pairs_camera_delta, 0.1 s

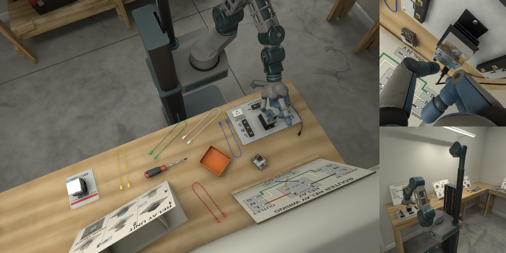R 375 -47 1109, 19 89 41, 98 -21 2, 21, tips 0 -20 158, -24 0 96, 0 20 157, -126 0 136. Base. Camera 1996, -7 -38 -92

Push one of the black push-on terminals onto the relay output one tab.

position x=+0 y=+0 z=+0 grip=-21 thumb thumb_x=+0 thumb_y=+11 thumb_z=+0 index index_x=+0 index_y=+0 index_z=+0 middle middle_x=+0 middle_y=-11 middle_z=-3 ring ring_x=+0 ring_y=+0 ring_z=-1
